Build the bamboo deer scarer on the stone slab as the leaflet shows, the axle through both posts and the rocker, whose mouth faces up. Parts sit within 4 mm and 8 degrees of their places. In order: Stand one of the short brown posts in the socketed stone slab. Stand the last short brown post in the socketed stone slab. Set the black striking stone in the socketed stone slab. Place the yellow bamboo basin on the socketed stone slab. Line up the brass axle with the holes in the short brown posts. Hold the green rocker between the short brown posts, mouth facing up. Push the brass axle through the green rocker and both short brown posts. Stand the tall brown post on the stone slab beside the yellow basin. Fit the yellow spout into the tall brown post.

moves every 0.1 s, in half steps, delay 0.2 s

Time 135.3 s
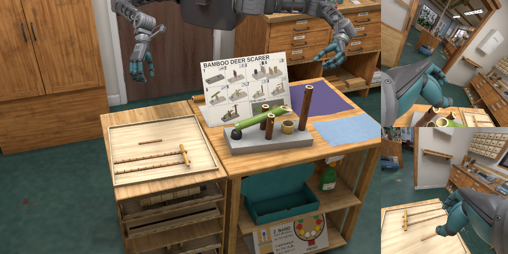C536 R454688595523595478453491412048t515515624i521578626m504578625r487579621e418648711 L629674594414540467464499593043t515482625i523424626m507424626r490459566e657660723

B511490500
B520480500
L493502499501500501500 B526476500
B523479500
B512488500
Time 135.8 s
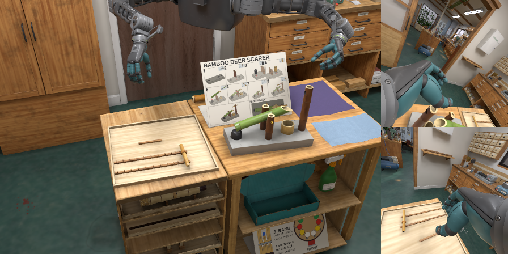C536 R450689594523595478453491412048t515515624i521578626m504578625r487579621e412648710 L624674593415540467464499593043t515482625i523424626m507424626r490459566e651660722

hold
hold
hold
hold
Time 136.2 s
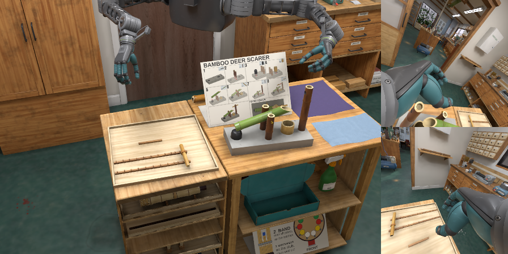C536 R440688591523595478453491412048t515515624i521578626m504578625r487579621e404648707 L614674590414540468464499593043t515482625i523424626m507424626r490459566e643660719

hold
hold
hold
hold
